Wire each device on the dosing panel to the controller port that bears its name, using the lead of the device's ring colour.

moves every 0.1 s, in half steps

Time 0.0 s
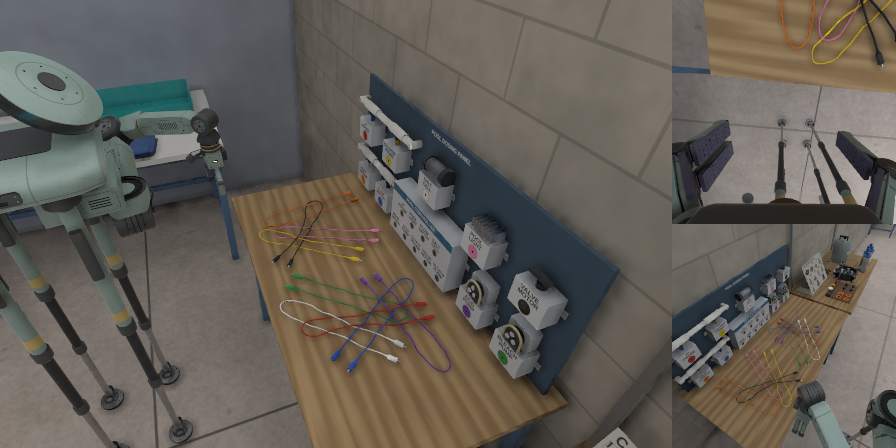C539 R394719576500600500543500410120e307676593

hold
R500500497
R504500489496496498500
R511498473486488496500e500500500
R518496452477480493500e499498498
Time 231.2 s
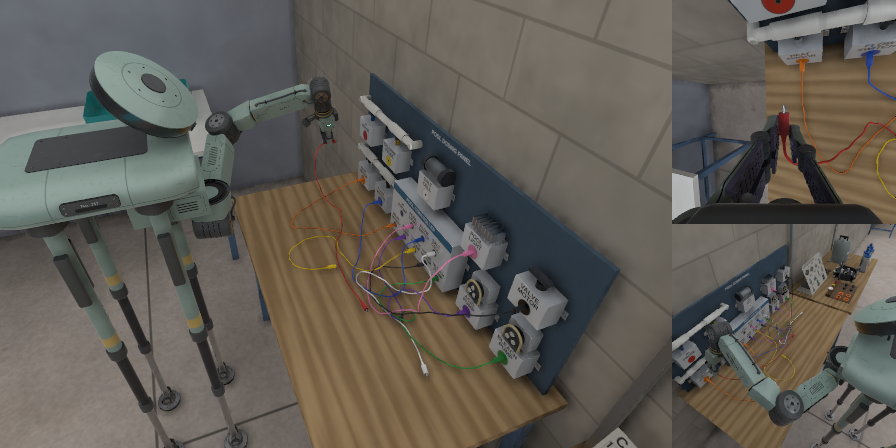C539 R493701625510594534532529410013e402673594

hold
hold
R512496508497500500500
R525494518493500498500
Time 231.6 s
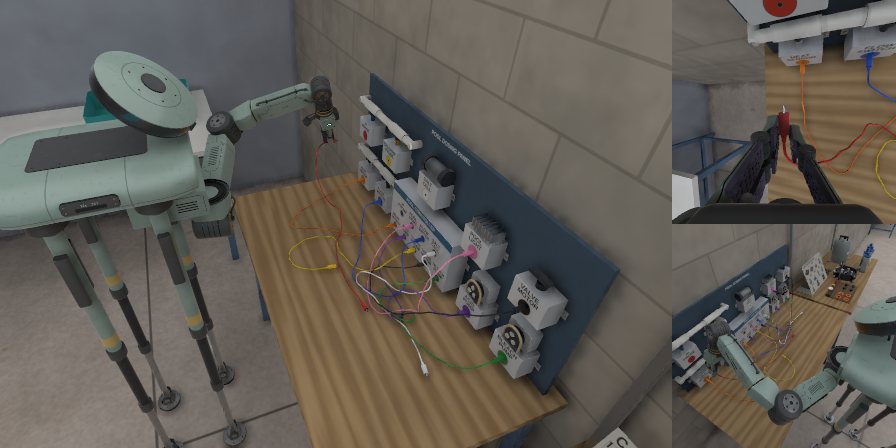C539 R494700626510594532532528409013e403674594

R548498528489498496500
R566500534485498494500
R572502532488498494500e580504494
R567504526491500495500e572502491
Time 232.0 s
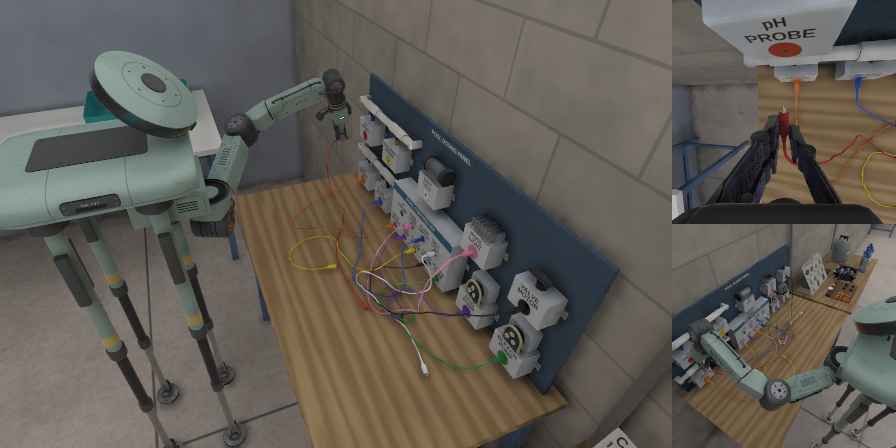C539 R508701633513597523534517407013e418675594

R548500518496500495500
R527500511
R512500506
R504500502
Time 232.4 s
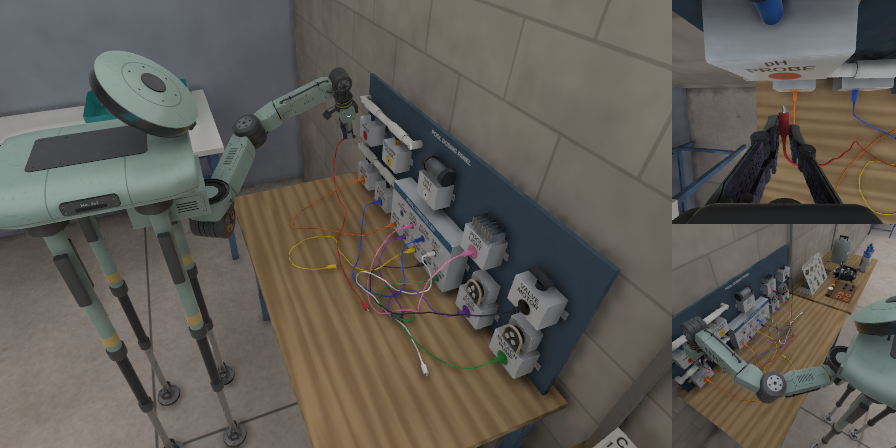C539 R513701635514597522534516407013e425676593

hold
hold
hold
R519502508
R537504514
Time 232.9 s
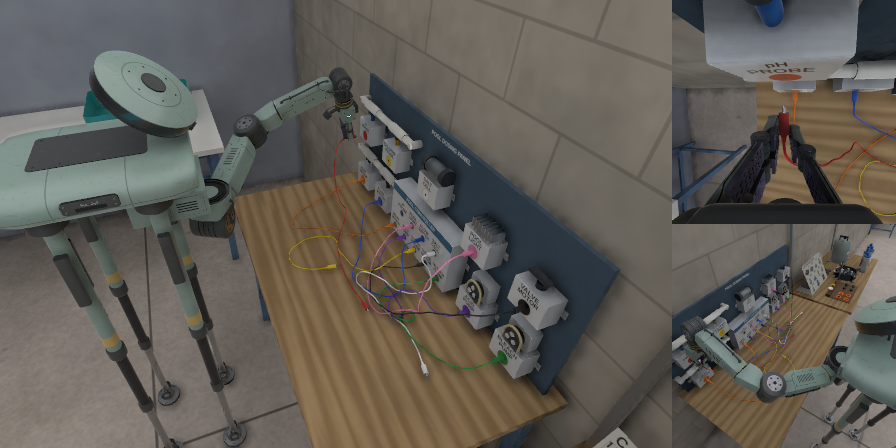C539 R514701636515597522534516407013e427676592

R540504511
R529502510
R519498508
R516498507
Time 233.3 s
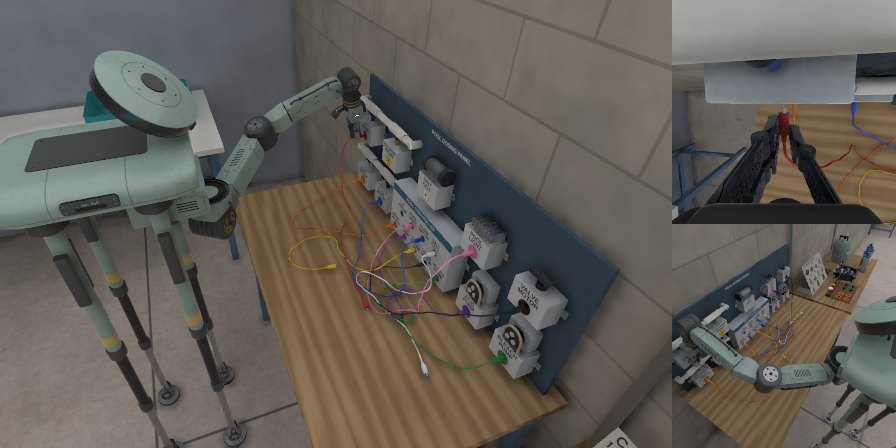C539 R521701638514597521534515407013e436676590

R516500507
R518500506
R521500506
R525502508
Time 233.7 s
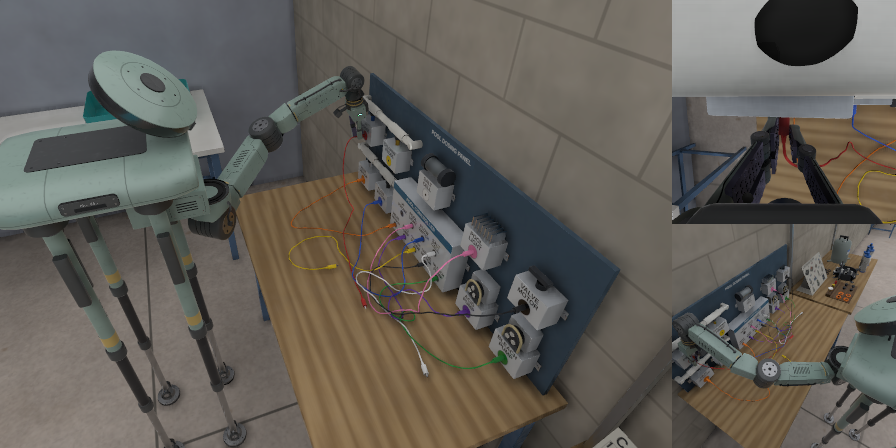C539 R523701639513597521534515407013e441676587

hold
hold
hold
hold
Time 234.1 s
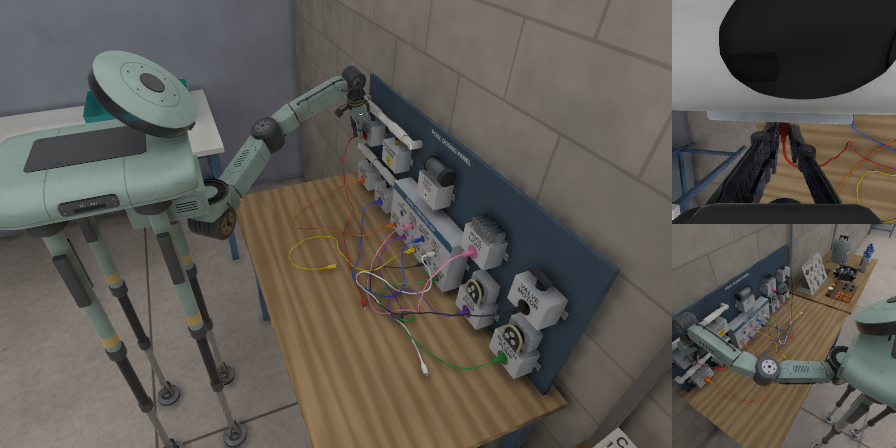C539 R523701639512597520534515407013e442676587

R507502502
R500502500
R497502500
hold
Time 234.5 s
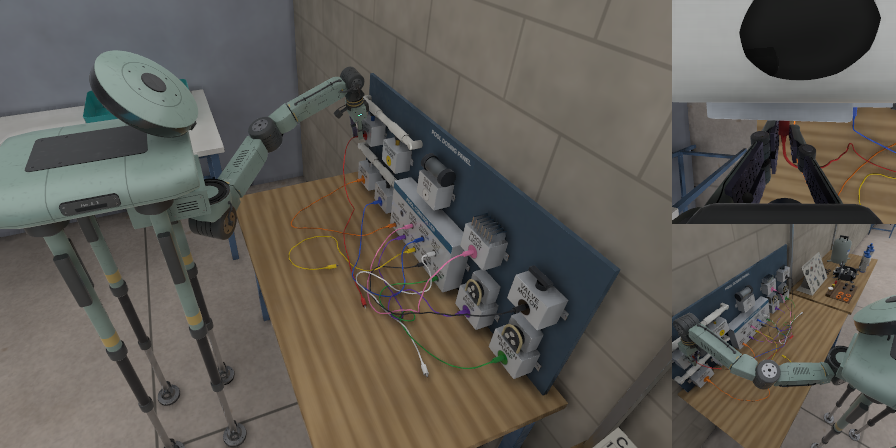C539 R523701639515597522534516407013e439676588

hold
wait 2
R500500500498500501517
hold
hold
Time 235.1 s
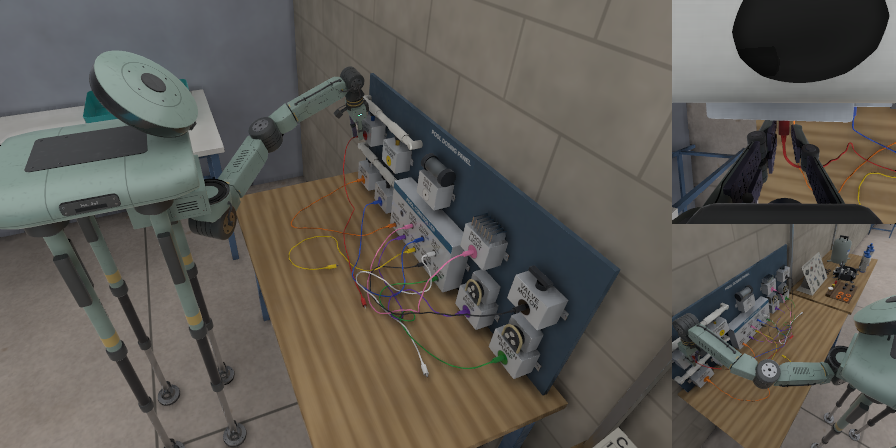C539 R523702639514597521534515407022e440676588

hold
hold
hold
R494492492
R484476480e474482503
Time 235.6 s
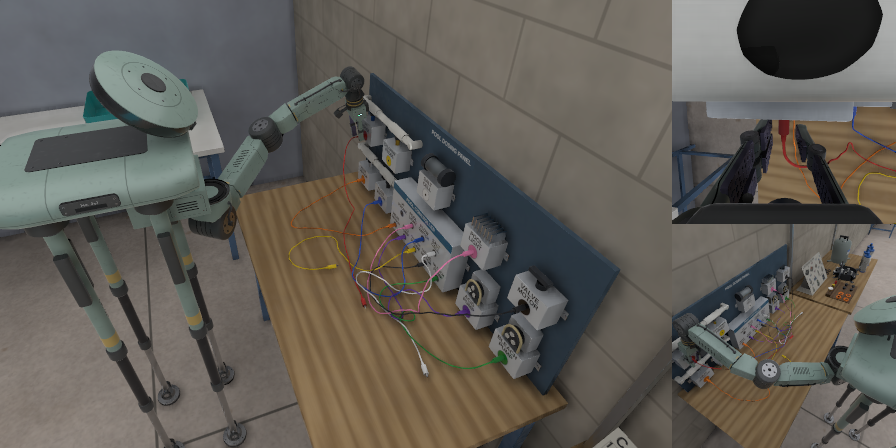C539 R523701638514597521534515407030e439676588

R475468450e452478508
R471474410e437482515
R477492382500504500500e439492516
R486502368498512501500e450496512
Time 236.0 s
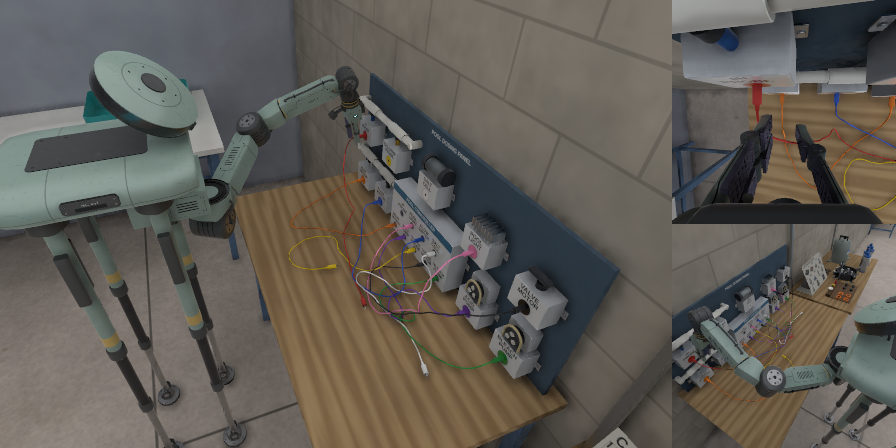C539 R518696622515596522533516407030e427672591

R495510366496520501500e471502508
R502514365496528501500e485508507
R503516364496534501500e497512505
R507516366494538502500e510512502
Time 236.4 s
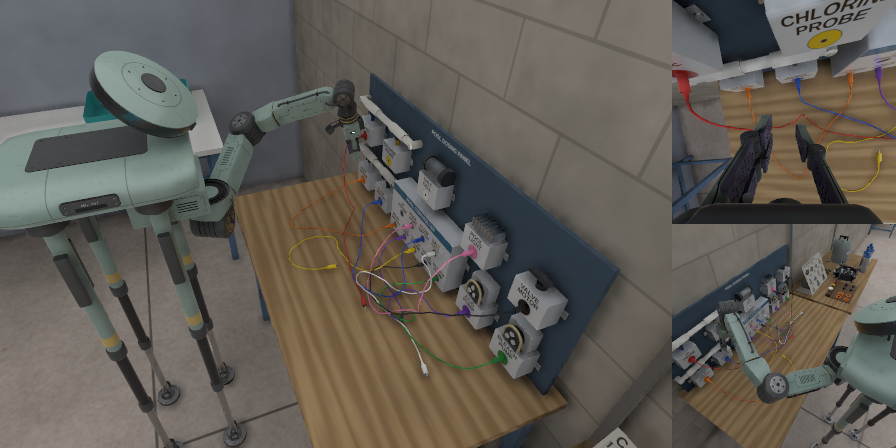C539 R517699594518597518516515402030e423673592

R511518363493538501500e520510499
R513518363493538501500e529510497
R513518363496536501500e538508493
R513518363496536501500e548508490
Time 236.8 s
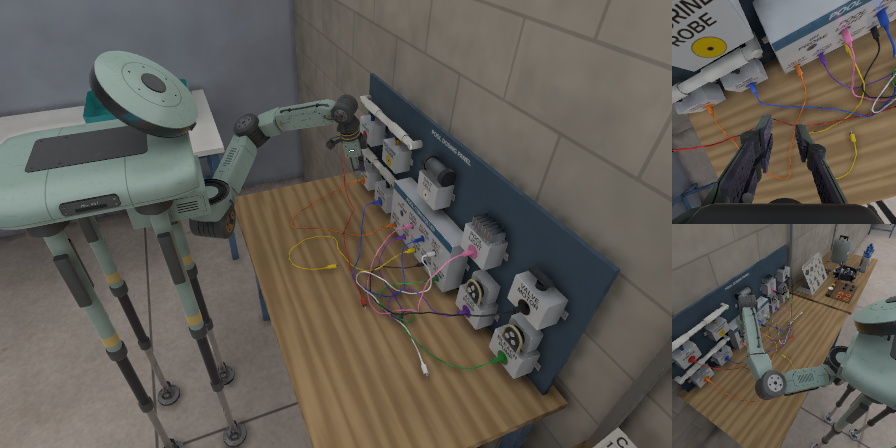C539 R519702567521597510490512401030e428675592

R515520365496536501500e554506485
R517520365494534502500e561504480
R516520367495534504500e568504473
R517520368497534503500e572504468
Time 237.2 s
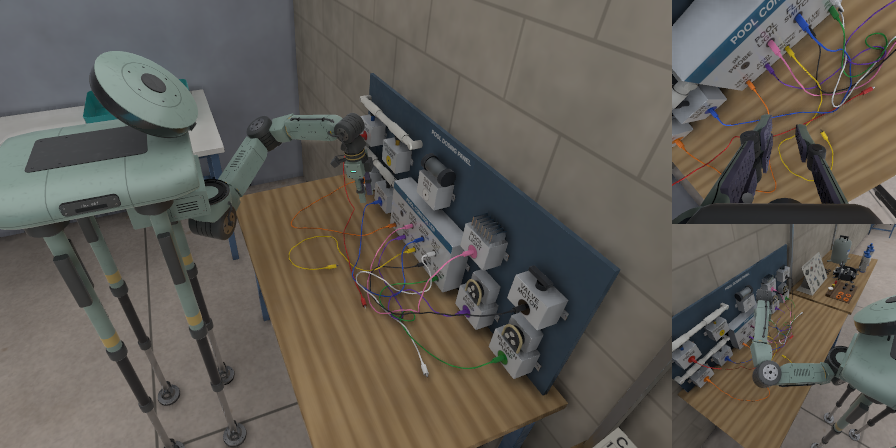C539 R523706538521598502466510407030e440675587

R518522370496532501500e572502462
R521522370496532501500
R520522368497532503500
R523524369497534503500e580508440
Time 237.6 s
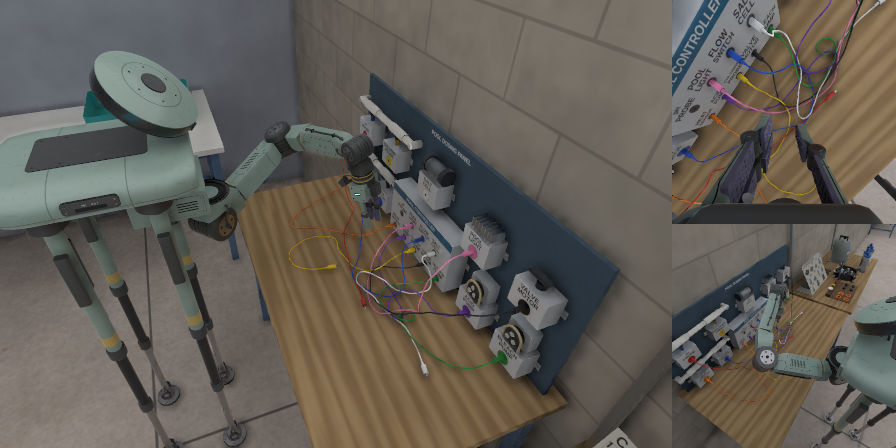C539 R527711511519598496445508417030e457676578

R523526369497532503500e578508434
R524526373497532500500e574510430
R526528373497532500500e572514424
R528530375497532503500e569514416
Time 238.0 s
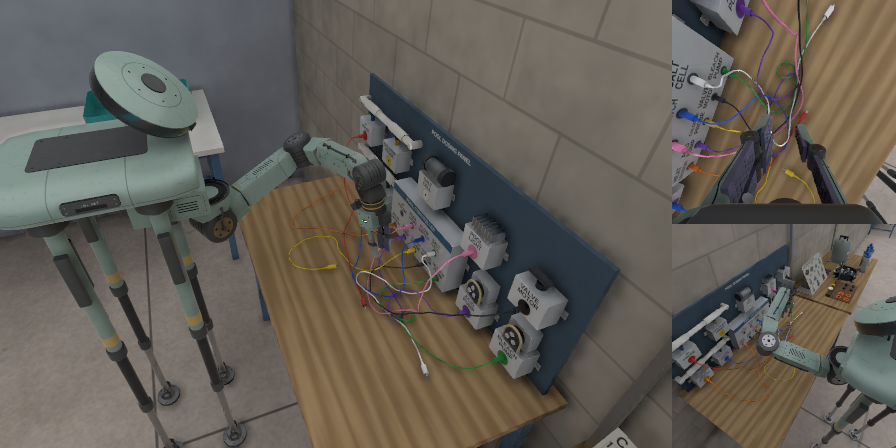C539 R532717484516598490427505432030e473678563

R529532374497532503500e567516408
R531534375498532501500e562522404
R533536378498532501500e555526399
R535538377498534501500e549526391
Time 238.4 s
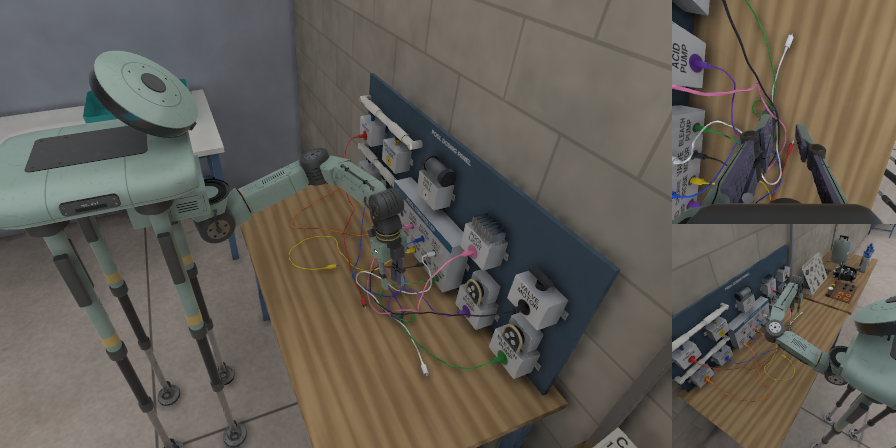C539 R538724458511598486413503451030e486682542

R536538379498534501500e541528388
R536540382498534501500e533530381
R543548391498530501500e523532382
R556564404498526501500
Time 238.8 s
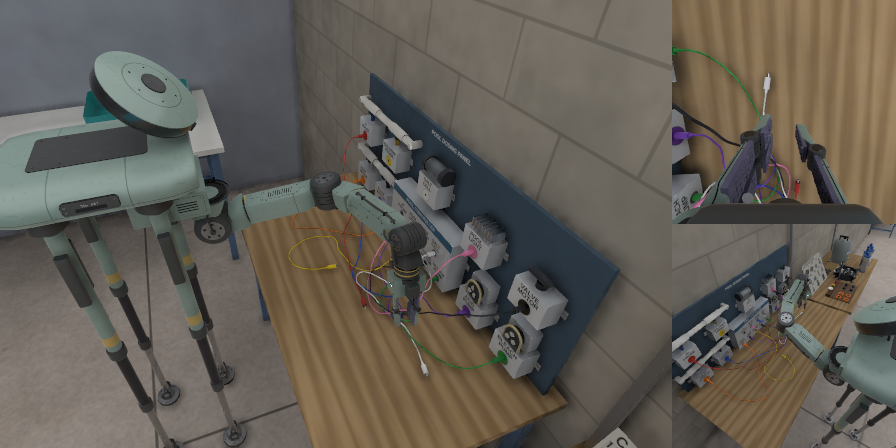C539 R545732433504599484404500474030e493688517

R566576429499518498500
R566580452499512498500
R557568472
R539550481
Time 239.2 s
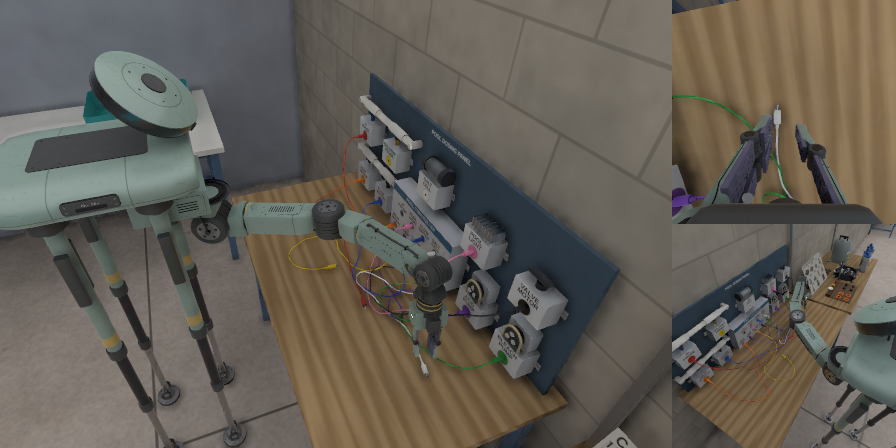C539 R557748421501599483401499484030e494698495

R521528491
hold
R504502502499500498500
hold
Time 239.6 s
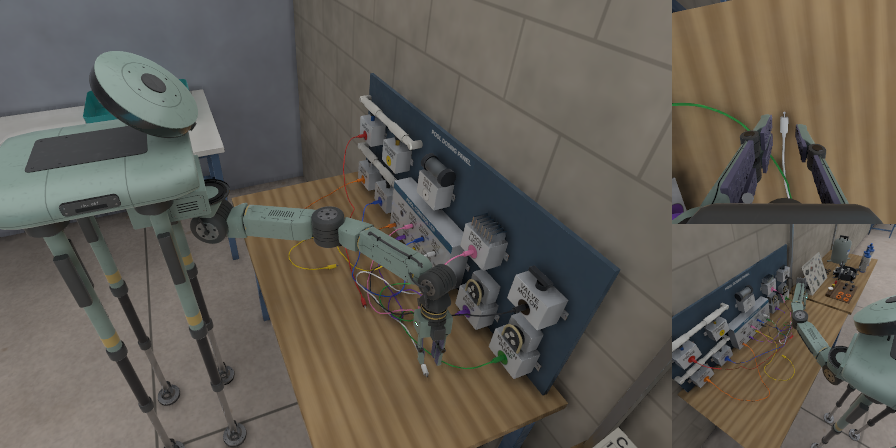C539 R560751419502598483401500484030e494700492

R501500502
R501506507
R498518517500502500500
R498534522500504500500e506512533
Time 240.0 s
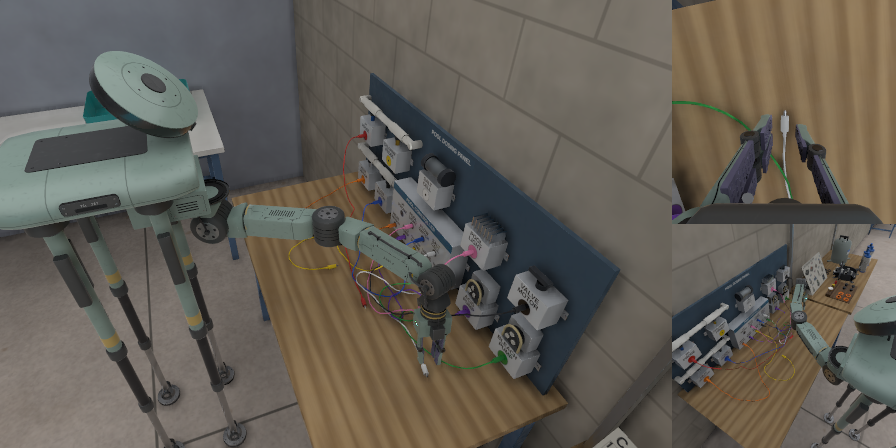C539 R560753421503598483401500484030e494701494

R498546517500504500500e504518527
R499550511e504522515
R498544504e502522509
R500534503
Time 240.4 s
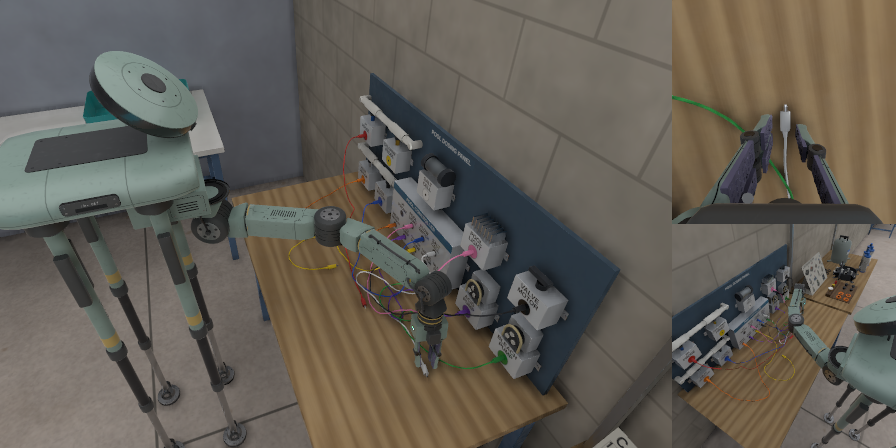C539 R560762423502598483401500486030e495705498

R501522502
R500510500500500500470
R500504500
hold
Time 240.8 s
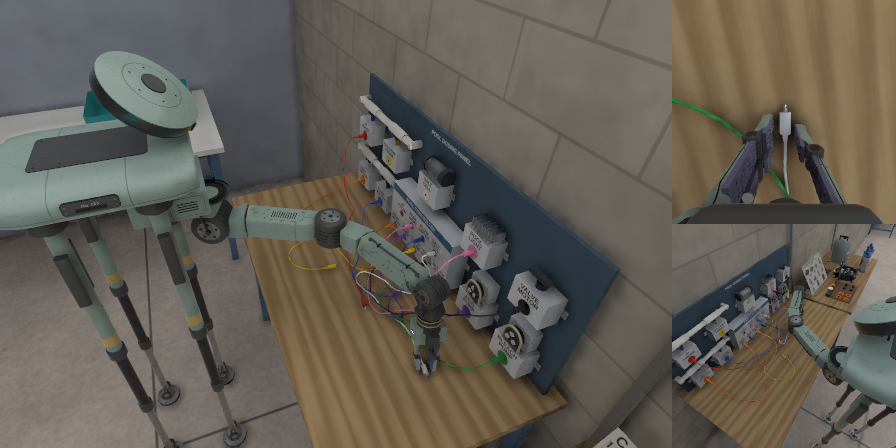C539 R560766423502598483401500486023e495706499

R500500500
hold
hold
hold
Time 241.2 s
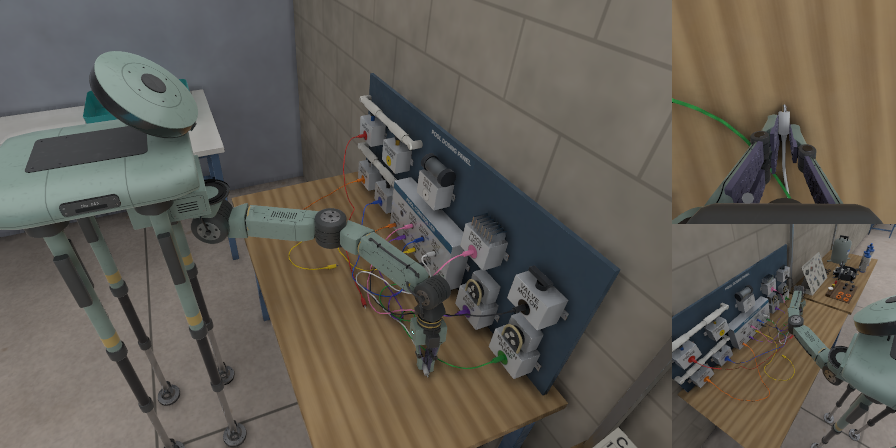C539 R560766423502598483401500486013e495706499

hold
hold
R500498500
R500488500
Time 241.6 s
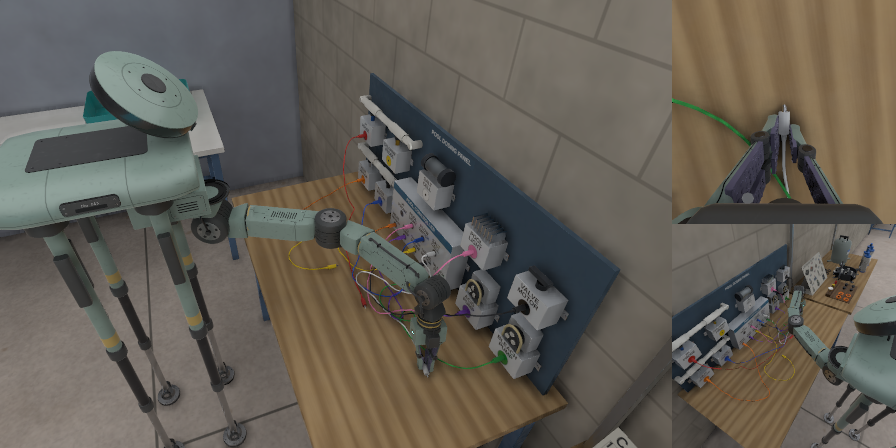C539 R560765423502598483401500486012e495706499

R497470500
R480450498
R452430495500498500500e502458537
R433420503500486500500
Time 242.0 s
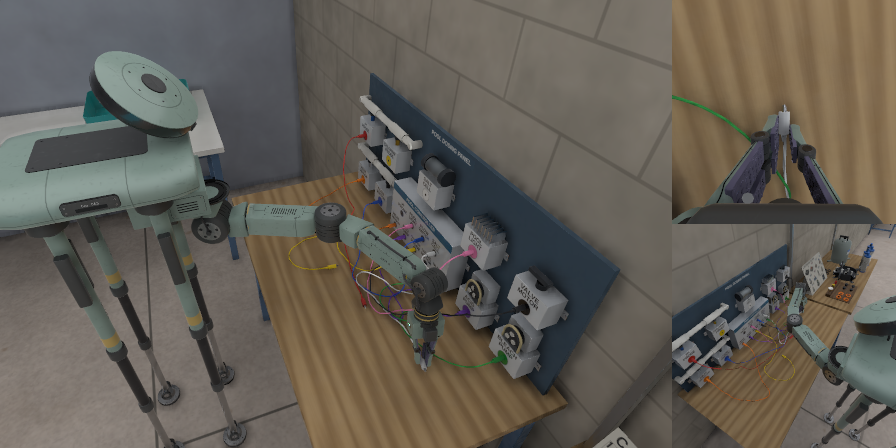C539 R555756423503598483401500486012e495701502

R428414519500468503500
R444418545498452507500
R465424572496442508500e488454587
R480428590495438507500e483452591
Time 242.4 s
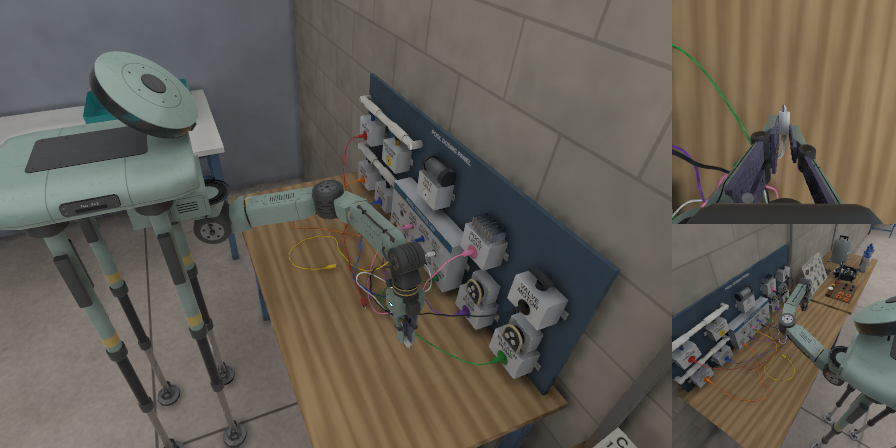C539 R543739431506598483410498456012e494691519

R489432598495438507500
R493438603497442505500
R498444607497444505500e467466586
R503446608495446504500e463466581
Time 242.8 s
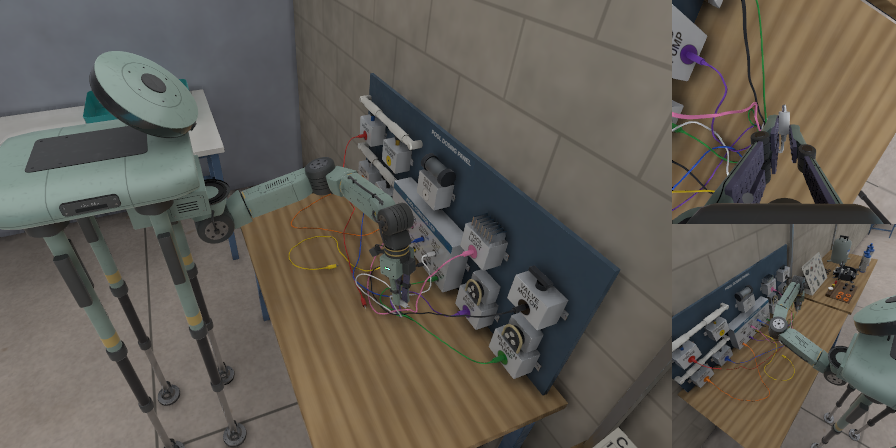C539 R542726452511598483436494423012e488684538

R505446609495448504500e459468577
R507450610497450503500e457472571
R509450611497450503500e455472565
R511454609497450503500e454474558
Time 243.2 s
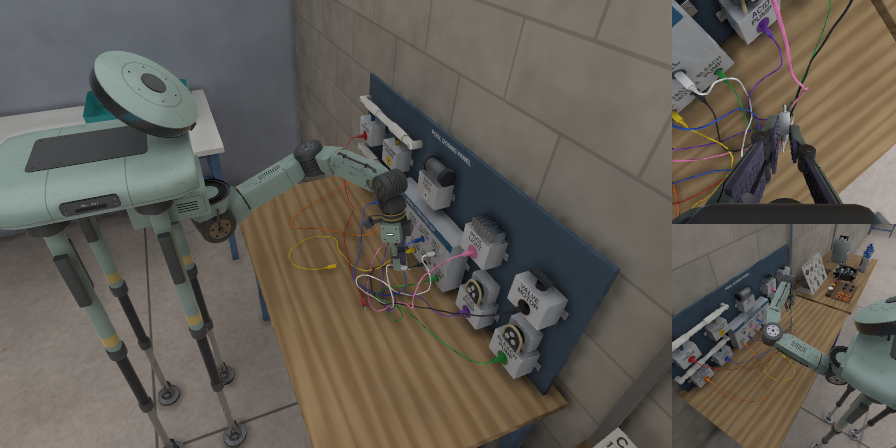C539 R543715475516598484469490406012e479678554

R512454611496450501500e451472554
R513454612497450500500
R512454611497450500500
R514456610497450500500
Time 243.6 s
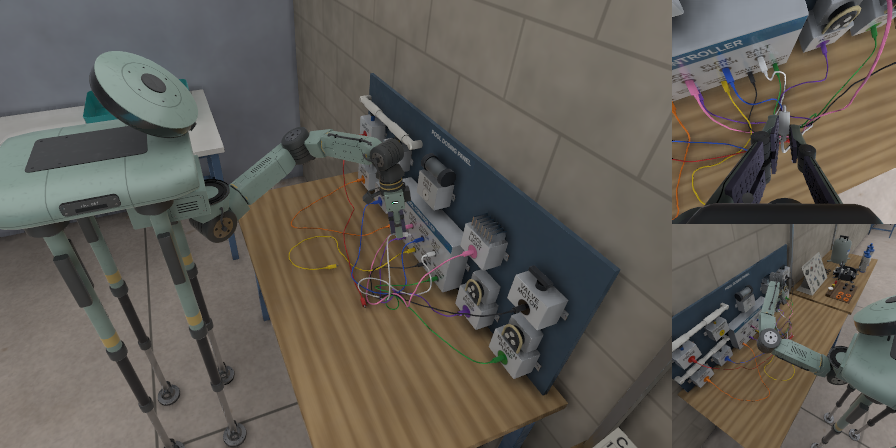C539 R545705499521597488505487401012e469673564

R517458610496452498500
R521460606497460497500e477504526
R527468591499474498500
R528480567500486500500
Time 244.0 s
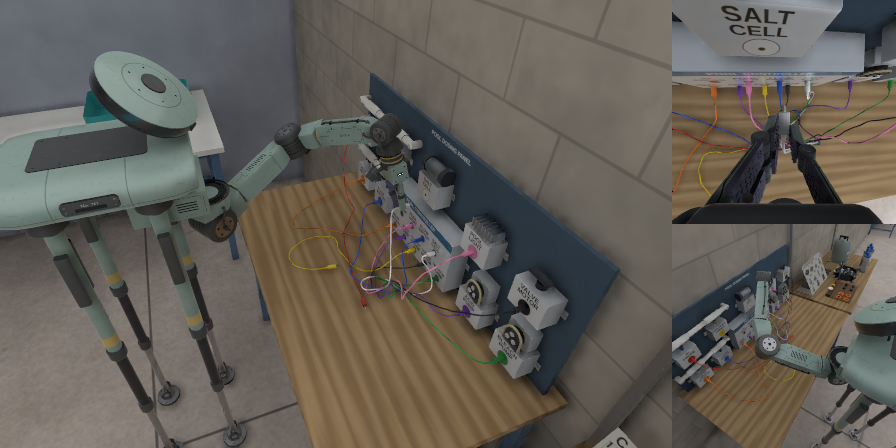C539 R549697520525597492532484407012e464673570

R525488541
R517496517
R509500505
hold
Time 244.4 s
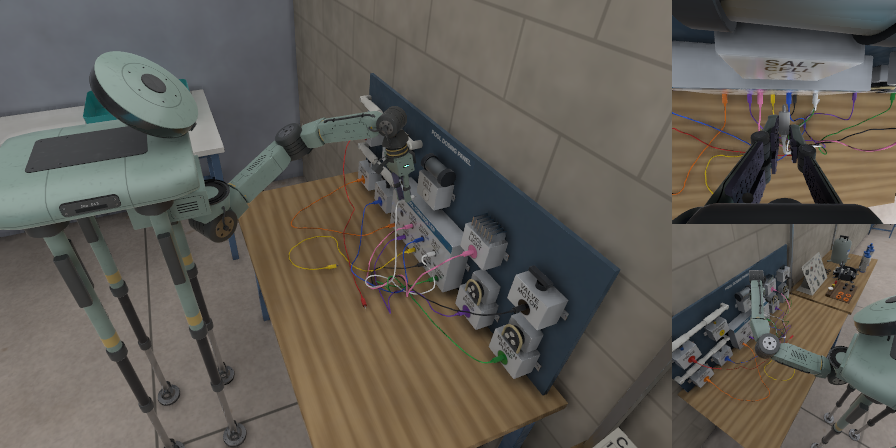C539 R553696526525597493534484407012e465672569

hold
hold
hold
hold
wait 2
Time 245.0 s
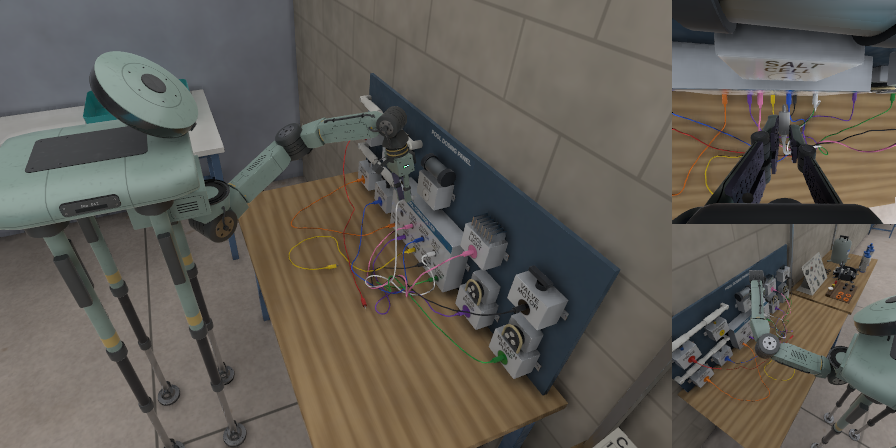C539 R553696526525597493534484407012e465673569

R518502506
R536504512
R538506513
R528502509
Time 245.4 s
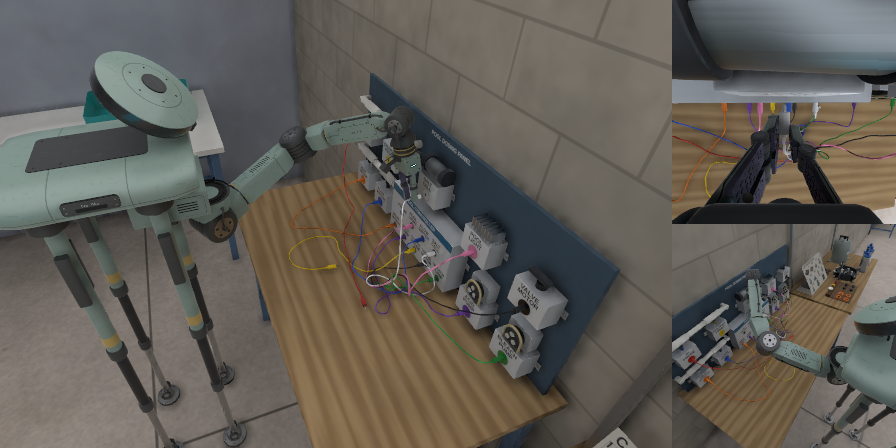C539 R560697528524597492534484407012e468673566

R519500508
R516500507
R516500507
R518500506e507494489
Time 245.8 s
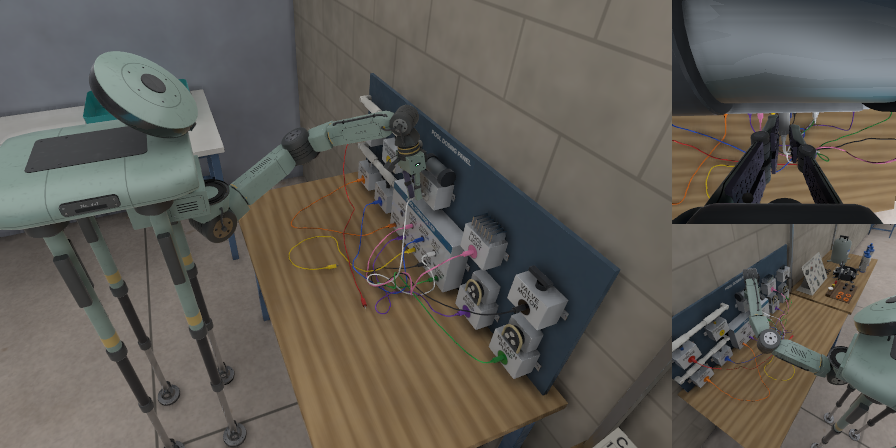C539 R562697529524597492534484407012e470674563

R521500506
R525502508
hold
hold
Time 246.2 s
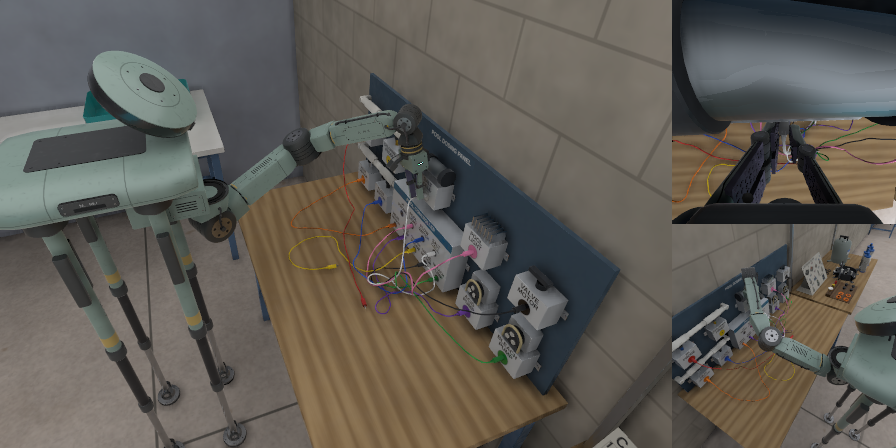C539 R564696530522597492534485407012e472673561

hold
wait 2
R507502502
R497502500
R496502498
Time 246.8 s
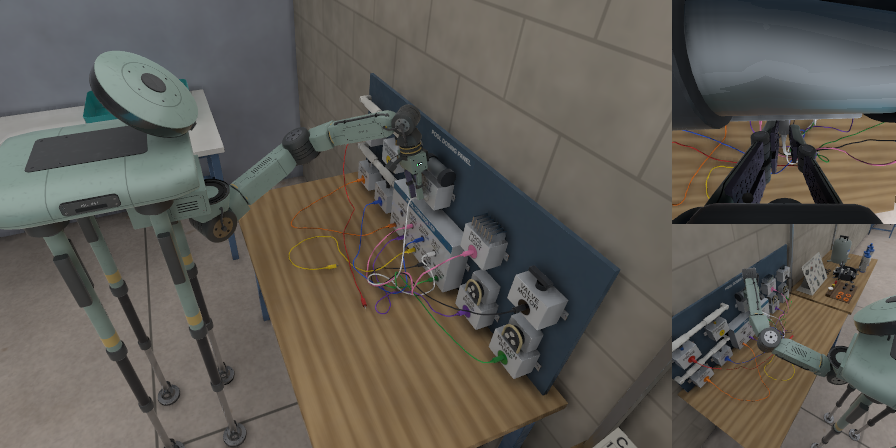C539 R563696530525597493534484407012e471673563

hold
hold
R499502498500500500518
hold
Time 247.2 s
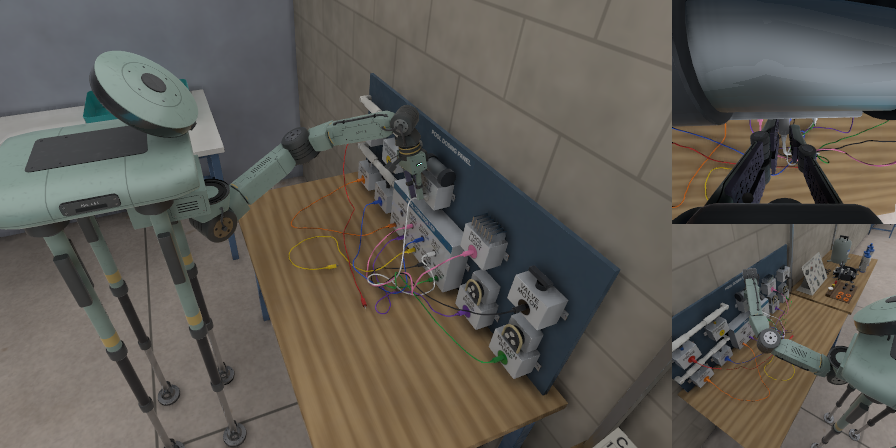C539 R563697529525596493534484407015e470673563

hold
hold
hold
hold
R497496500
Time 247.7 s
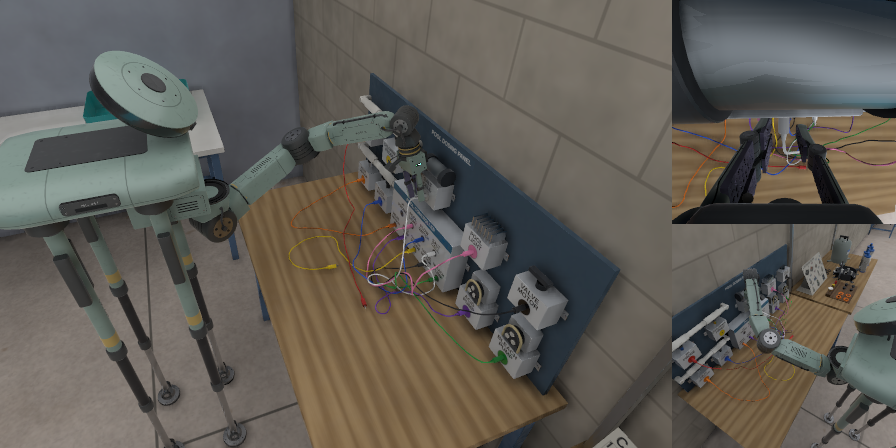C539 R563697529525596493534484407031e470673564

R486482498
R470466491
R442456472501508502500e473474514
R418456453503522503500e467474519
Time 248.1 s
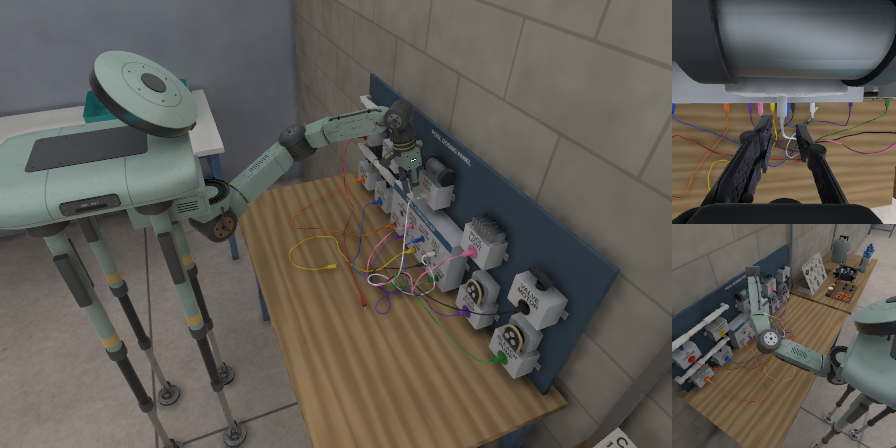C539 R557691527525597493532484407031e467670565

R414472438504546502500e475490520
R418496430505570503500e488508517
R428526427508582504500e503526513
R436550423507584502500e513538510
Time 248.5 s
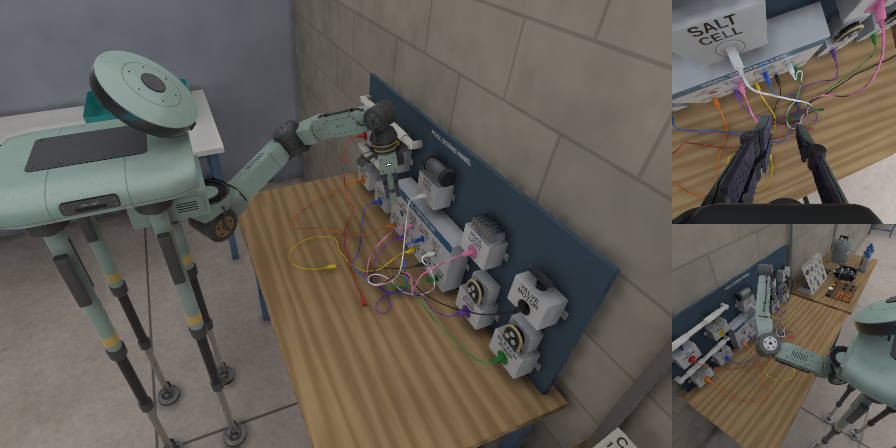C539 R540689513520597487490489401031e464671569

R445570426507580502500e519550508
R451586429506576501500e522556505
R457600434506570501500
R466604442504564499500
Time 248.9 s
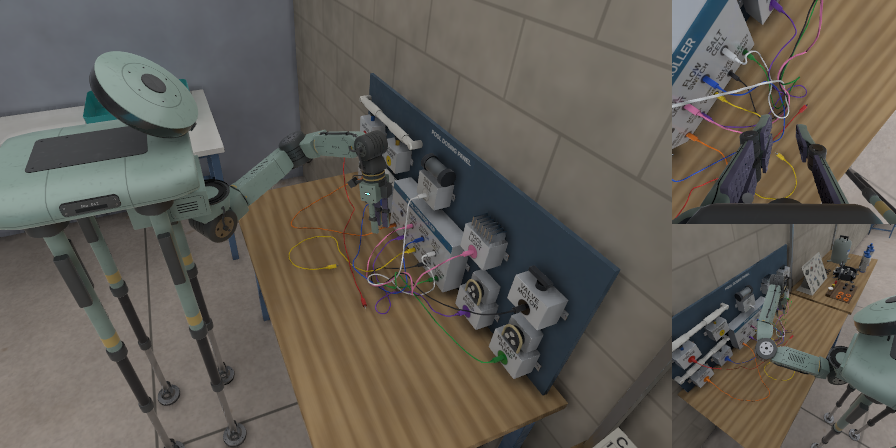C539 R529706498512598484440494420031e467682571

R470610447504562499500e523568500
R474612449503558497500e520564497
R478616454503554497500e519568495
R483612460502550496500e515568496
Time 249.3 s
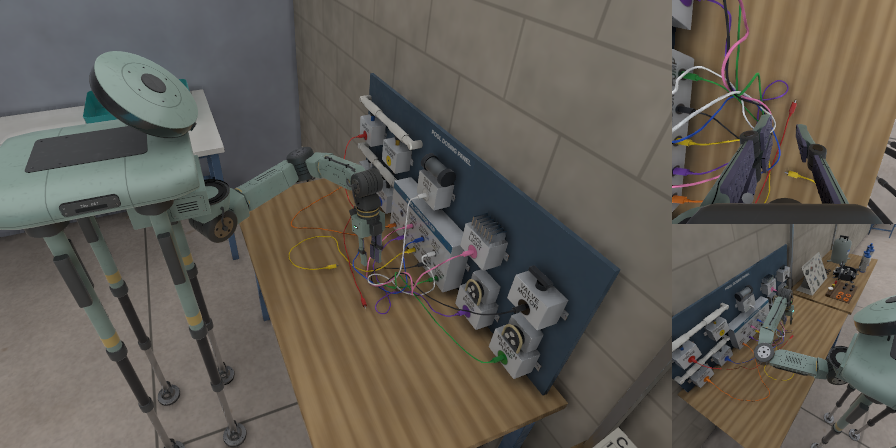C539 R524730488506598483412498452031e472696570

R485606466502544496500e512558493
R486594470503536497500
R491570479502524499500
R497540490
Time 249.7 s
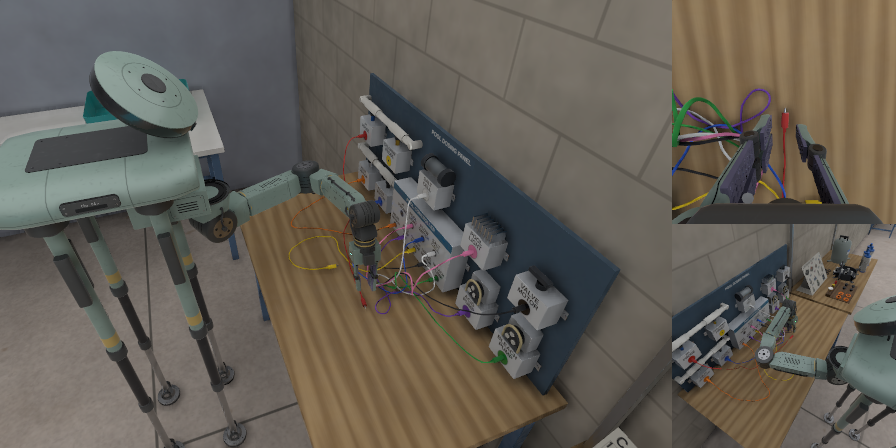C539 R521749481504599483403500477031e475707568

R499518498
R499506498500500500500
R500500500
hold
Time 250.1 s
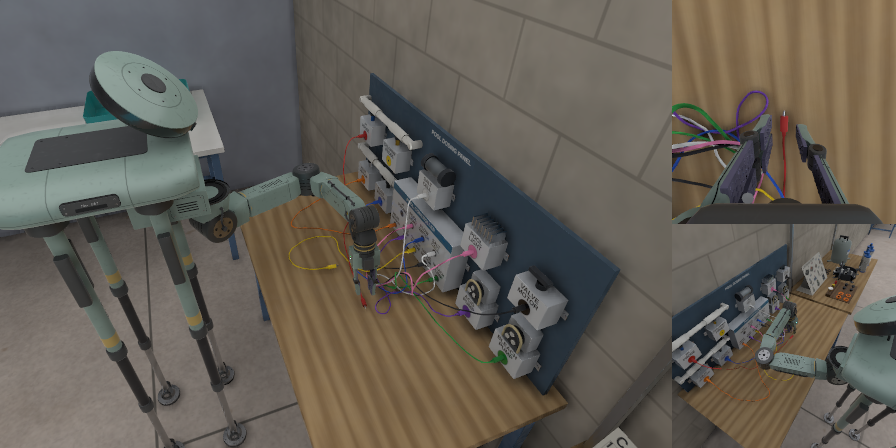C539 R521752481504599483402500478031e475708568

hold
hold
R498514510
R497528518500502500500
R497544518500504500500
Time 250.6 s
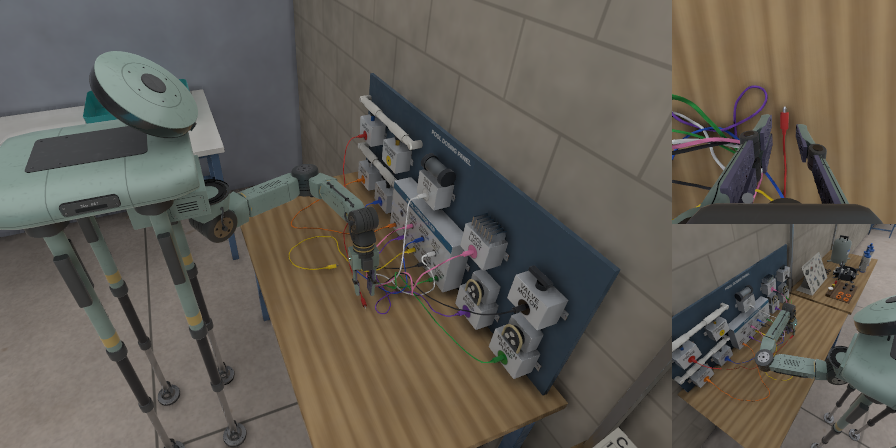C539 R521755483504599483402500479031e473710570

R497550513e487522513
R499546506
R500536503
R500526500
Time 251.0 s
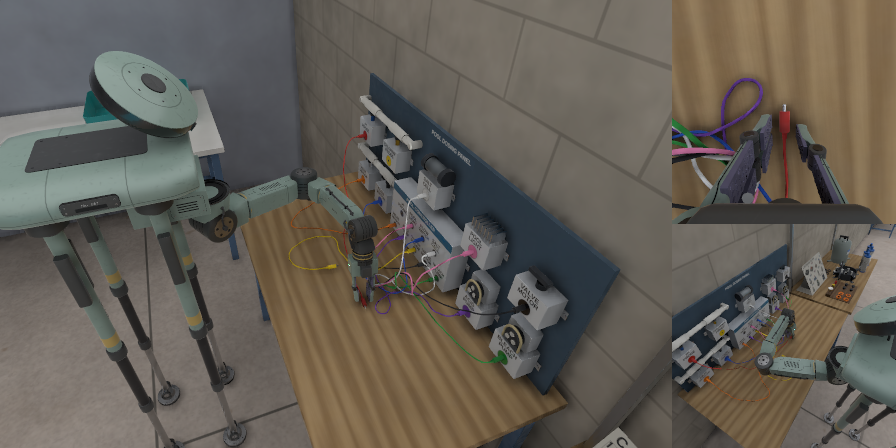C539 R520765484503599483402500480031e472715571

R500516500
hold
hold
R501502502500500500470
hold
